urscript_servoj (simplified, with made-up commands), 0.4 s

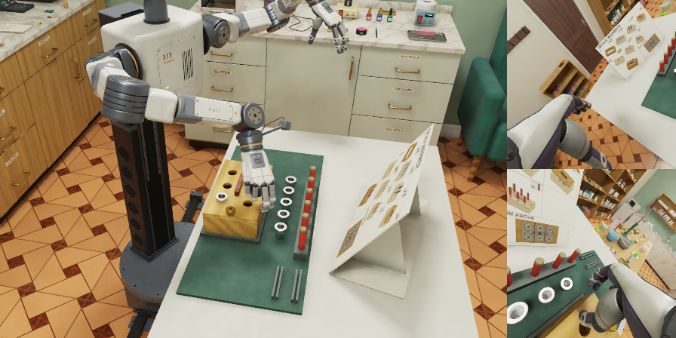R joints 107 30 -118 103 64 -79 112, 591 -163 986, -1 0 -100, 83 -57 0, 46, tips 15 17 124, 23 77 125, 6 77 125, -10 41 65, -21 39 59. L joints -2 82 43 122 87 -96 26, 403 425 1193, 0 0 -100, -100 0 0, 96, tips 15 12 123, 21 -106 124, 4 -106 125, -13 -107 122, -28 -104 102. Torso joints 718. Base. Camera 1189 -981 1810, -50 64 -58, 78 62 2
right: servoj([1.8611, 0.5311, -2.0616, 1.7945, 1.1140, -1.3868, 1.9490])
right: rq_move(134)
right: set_thumb([0.015, 0.017, 0.124])
right: set_index([0.023, 0.077, 0.125])
right: set_middle([0.006, 0.077, 0.125])
right: set_ring([-0.010, 0.041, 0.065])
right: set_little([-0.021, 0.039, 0.059])
left: servoj([-0.0358, 1.4332, 0.7446, 2.1261, 1.5106, -1.6766, 0.4612])
left: rq_move(0)
left: set_thumb([0.015, 0.012, 0.123])
left: set_index([0.021, -0.106, 0.124])
left: set_middle([0.004, -0.106, 0.125])
left: set_ring([-0.013, -0.107, 0.122])
left: set_little([-0.028, -0.104, 0.102])
set_torso([0.718])
set_base([0.000, 0.000, 0.0000])

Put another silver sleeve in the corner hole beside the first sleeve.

right: servoj([1.7585, 0.5006, -2.0709, 1.6275, 1.0158, -1.1448, 1.6952])
right: rq_move(133)
right: set_middle([0.006, 0.078, 0.125])
right: set_ring([-0.010, 0.040, 0.066])
left: servoj([-0.0352, 1.4347, 0.7446, 2.1252, 1.5118, -1.6764, 0.4616])
set_base([0.000, 0.000, 0.0002])
